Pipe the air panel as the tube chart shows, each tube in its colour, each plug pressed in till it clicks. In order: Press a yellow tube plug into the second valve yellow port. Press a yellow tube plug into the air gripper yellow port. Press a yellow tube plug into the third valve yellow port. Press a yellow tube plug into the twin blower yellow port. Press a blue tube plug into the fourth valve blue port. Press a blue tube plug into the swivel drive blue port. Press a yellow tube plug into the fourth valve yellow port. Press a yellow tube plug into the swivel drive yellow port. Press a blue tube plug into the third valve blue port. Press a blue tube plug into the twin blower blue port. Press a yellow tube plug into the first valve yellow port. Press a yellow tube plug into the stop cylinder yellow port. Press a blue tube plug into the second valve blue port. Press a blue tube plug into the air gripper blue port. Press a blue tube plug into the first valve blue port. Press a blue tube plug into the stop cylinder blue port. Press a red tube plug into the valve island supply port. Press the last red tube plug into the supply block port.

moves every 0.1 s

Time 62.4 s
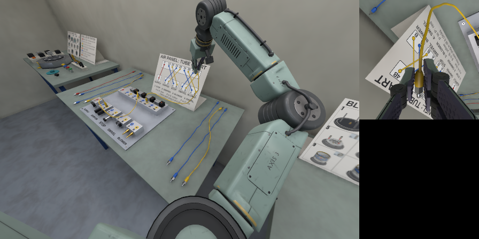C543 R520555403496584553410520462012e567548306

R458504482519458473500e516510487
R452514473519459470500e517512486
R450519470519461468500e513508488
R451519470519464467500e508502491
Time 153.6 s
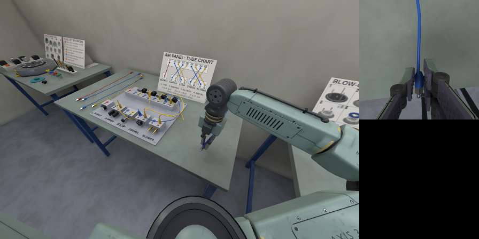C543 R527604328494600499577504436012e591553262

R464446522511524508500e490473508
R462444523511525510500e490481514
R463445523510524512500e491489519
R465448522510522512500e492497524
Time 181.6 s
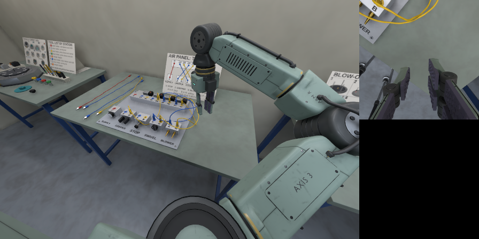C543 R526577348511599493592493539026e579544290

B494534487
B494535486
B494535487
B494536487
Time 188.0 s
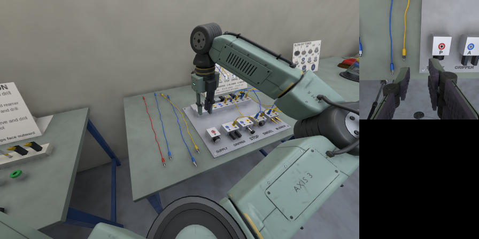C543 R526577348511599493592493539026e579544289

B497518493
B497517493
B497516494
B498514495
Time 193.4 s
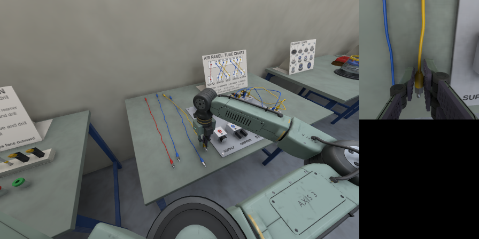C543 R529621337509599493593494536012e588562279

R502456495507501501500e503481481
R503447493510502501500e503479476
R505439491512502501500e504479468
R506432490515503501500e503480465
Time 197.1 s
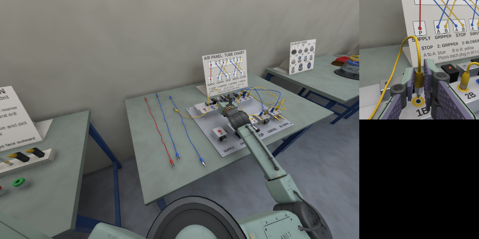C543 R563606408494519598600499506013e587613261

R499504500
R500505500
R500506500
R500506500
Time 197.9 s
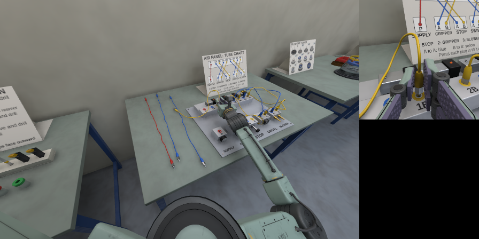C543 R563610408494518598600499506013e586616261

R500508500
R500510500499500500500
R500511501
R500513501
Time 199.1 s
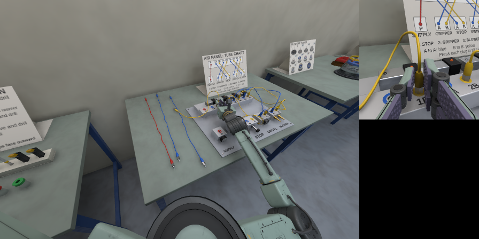C543 R563612407494515599600498507013e585619260

hold
R500499501
R500496501
hold
R500496501
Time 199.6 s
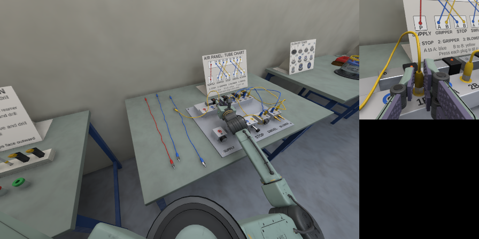C543 R563612407494517598600499507013e585618260

hold
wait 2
R500495501
hold
hold
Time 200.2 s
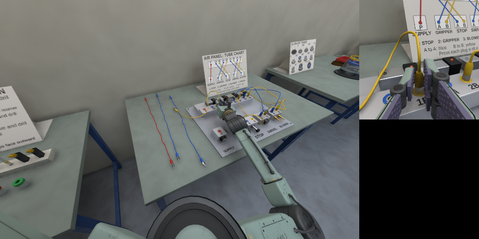C543 R563612407494517598600499507013e585617260

R500498501
R500499501502500500514
R500500501501500500509
hold
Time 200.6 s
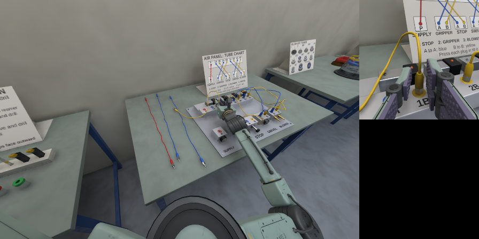C543 R563612408494516598600499507022e585618260

hold
R501500499
R501498497
R500496494
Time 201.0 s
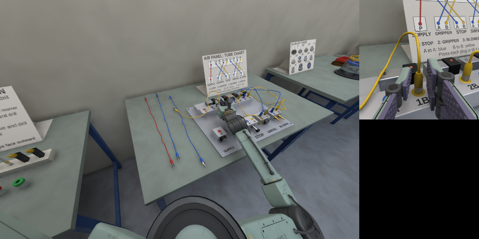C543 R563611407494516599600499507022e585618259

R500493489497500500500
R501489485493500500500
R502483480485500500500e520451492
R502479477478501501505e522430496
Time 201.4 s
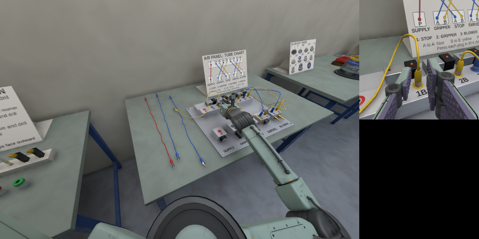C543 R564606399494531595600500506022e590607256

R501472477474504507500
R500464479472508514500
R492462485473514522500
R484463491475521529500e495447530
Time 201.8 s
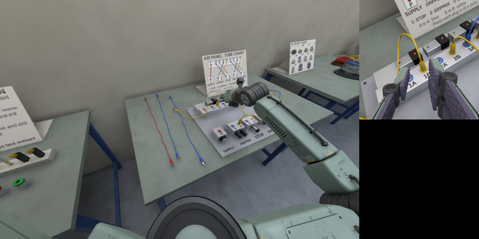C543 R562591392495563577596524486027e595577260

R472472499478528532500e489456539
R462482506479532531500e484464546
R451491512479535531500e477466554
R445497515479537528500
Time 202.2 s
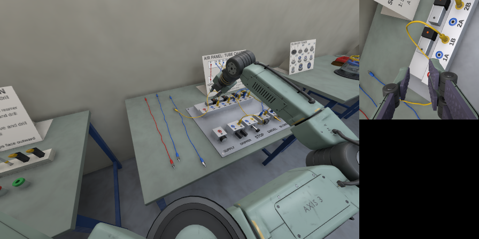C543 R545585394494582556559549435027e588560278

R443501516479538524500
R443503516479540522500e460479556
R446509515480542519500e457483552
R448514514480543516500e454490549
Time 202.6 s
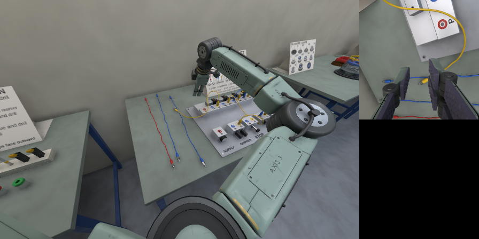C543 R521588401493594532495532405027e572552302

R449522514480544513500e451498548
R453528513480543510500e451505543
R460533511483537507500e457511535
R469535509486530504500
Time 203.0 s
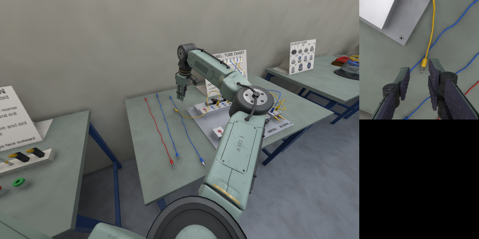C543 R502600406492599509439502421027e551553321

R479533506491521502500
R488530504495512501500
R495522502498506501500
R499514500
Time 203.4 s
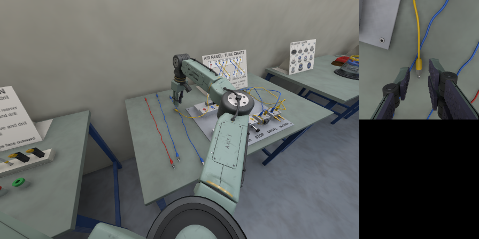C543 R497611407492600502427495432027e544560326

R500507500
R500502500
hold
hold
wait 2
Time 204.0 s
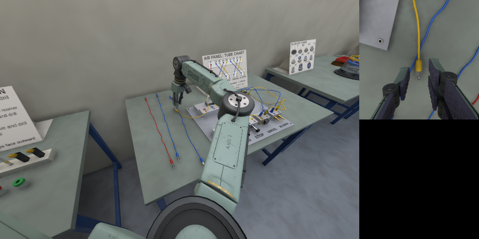C543 R497613407491600503427495432027e545561326

R494505506499500499500
R486511513498500499500
R478519520497500498500e461508517
R477524522498500497500e454509517
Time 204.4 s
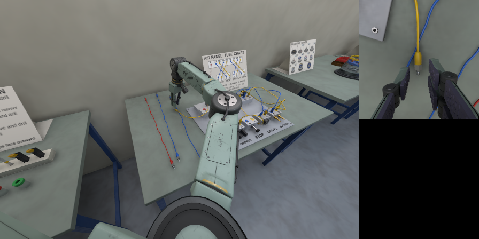C543 R492617412493600500427494432027e535563331

R483526516499500498500
R493524507
R502517500
R505509494500500500500
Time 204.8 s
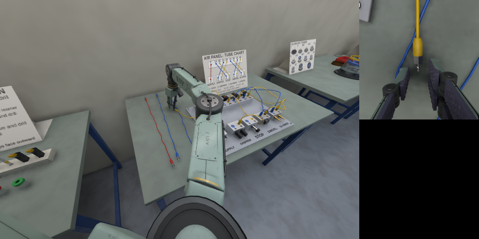C543 R488627416495600498426495432027e527568334

R508502490
R512502487
R514502486
R514502486
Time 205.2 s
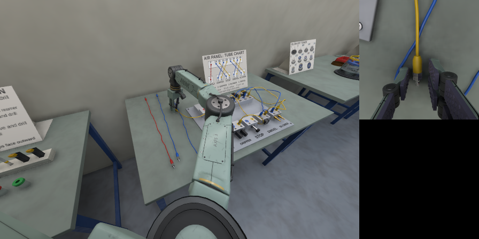C543 R492627411495600499427495432027e536568331

R511502489
R507503492
R504503496
hold
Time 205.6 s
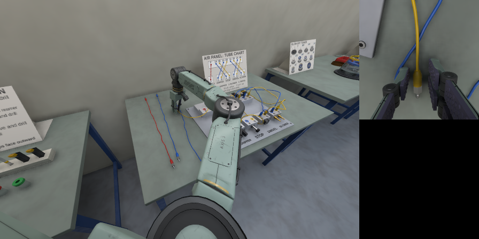C543 R495627408495600499427495432027e541568329

hold
R501503499499500500473
hold
hold
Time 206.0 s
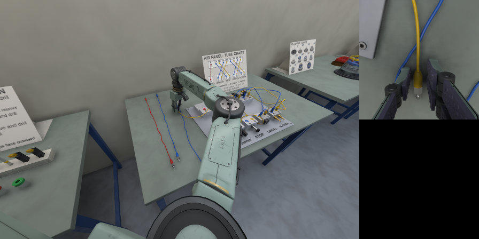C543 R496627408495600499427495432019e541568329

hold
R500501500
hold
hold
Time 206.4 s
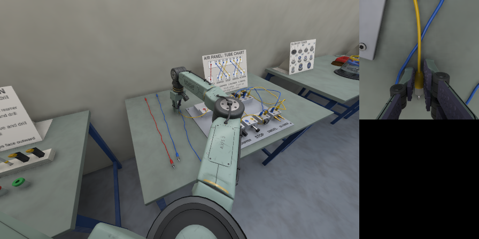C543 R496627408495600498427495432013e541568329

hold
hold
hold
R500496500
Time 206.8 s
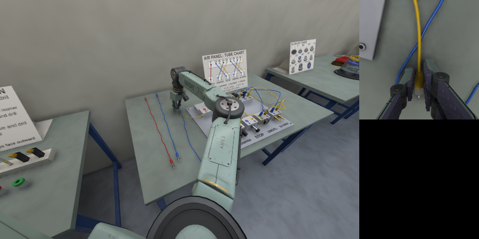C543 R496627408495600498427495432012e541568329

R501490500500499500500e500491499
R506480499503496499500
R513472496506492498500
R525464493511485496500
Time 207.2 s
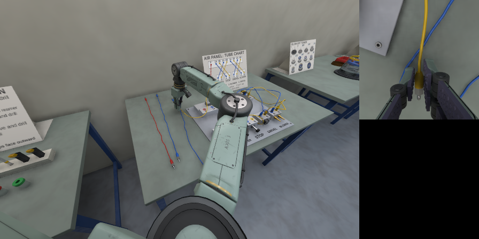C543 R499618407497600504433501426012e545563327

R536459490515479494500
R544458487518474491500e548472460
R547460486519472488500e547473453
R550460486519471485500e544477449
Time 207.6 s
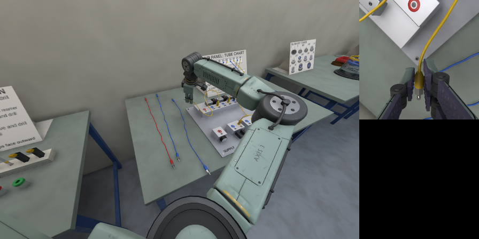C543 R518600401505595532468532411012e564552310

R550460486519471483500e541483446
R549460485518473481500
R548462485517474479500e534504449
R550465486517476476500e531511448
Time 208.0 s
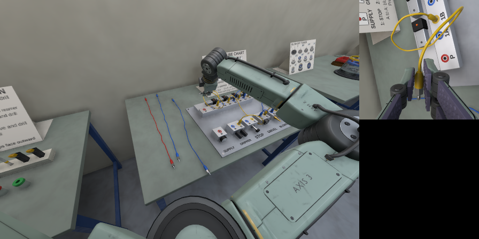C543 R540583395512579560518557420012e581548287

R553471485517477474500e528510442
R557481484517478471500e525511437
R562490482517480469500e522519432
R564500481517482468500e517527432
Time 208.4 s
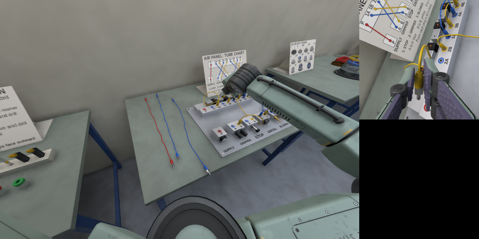C543 R565576388519554582565556448012e591554260

R562506481516485467500
R562509480515488466500
R559510481514491467500
R555514482513493468500
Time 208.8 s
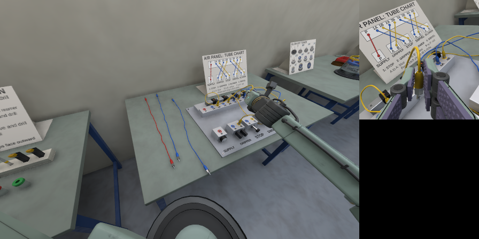C543 R591580379524523594593523471012e595569235

R549519484511495472500
R536527488508497479500
R525534492506499485500
R513539497503500492500
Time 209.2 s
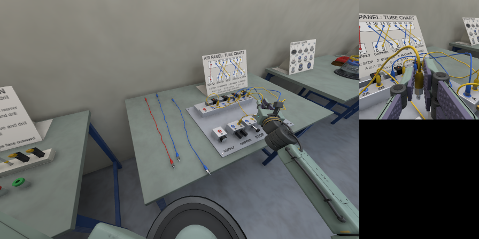C543 R605592374524506597597498476012e592591225

R505541500
R502533501500501500500
R501524502
R501515501
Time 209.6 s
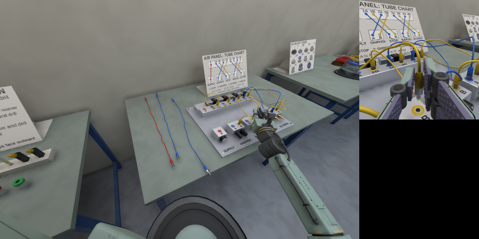C543 R606605375524505597597497476012e589605225

R500509501
hold
R500501500
hold
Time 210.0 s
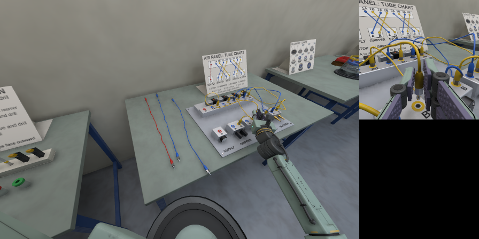C543 R606606375524505597597498476012e588607225

hold
R500501500
R500503500
R499504499
R499505499
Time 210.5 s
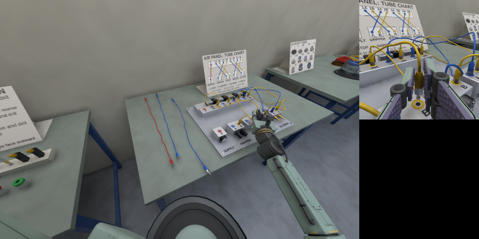C543 R606607375524505597597498476012e588608225

R499506499
R500506500
R500506500
R500506500
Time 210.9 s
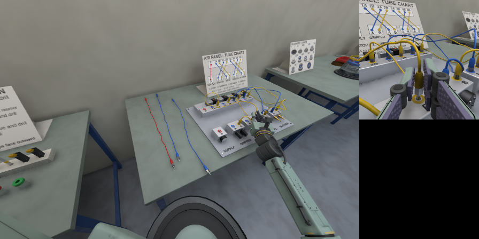C543 R606610375524505597597497476012e587610225

R500506500
R500507500500500500500
R500508500
R500509500
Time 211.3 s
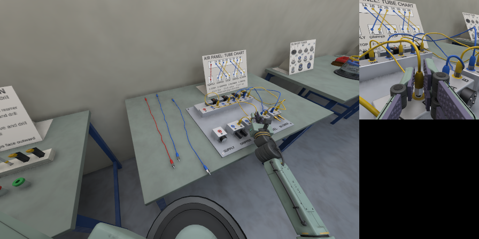C543 R606611375524503597597497476012e586613225

R500510501
R500512501
R500511501
R500513501
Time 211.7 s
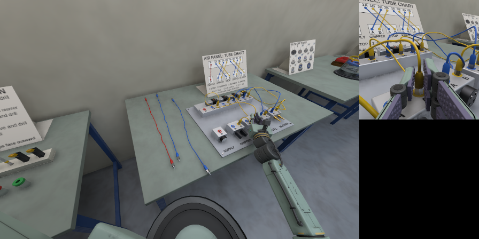C543 R606613375524502597597497476012e585616226

R500515501
R501502501499500500500
R500501501498500501500
R500501501
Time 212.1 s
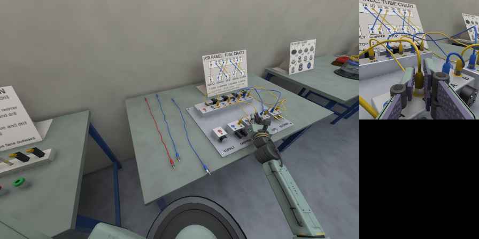C543 R606612374524503597597497476012e585615225

hold
hold
hold
R500499501498500501500
